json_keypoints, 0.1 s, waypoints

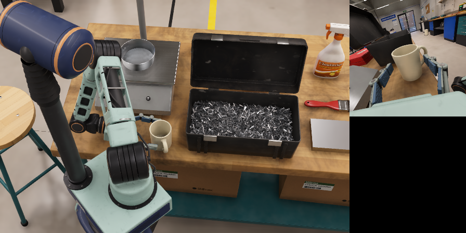R 258 196 856, 70 -70 -17, -71 -71 -1, 100. Camera -271 -617 2282, 36 47 -81, 78 -63 -2
{"arm": {"points": [174.3, 279.4, 876.3, 300.3, 237.9, 856.6, 215.3, 153.3, 855.9]}}

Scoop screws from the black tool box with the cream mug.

{"arm": {"points": [176.7, 278.0, 877.8, 300.0, 233.7, 858.1, 220.6, 154.7, 857.4]}}
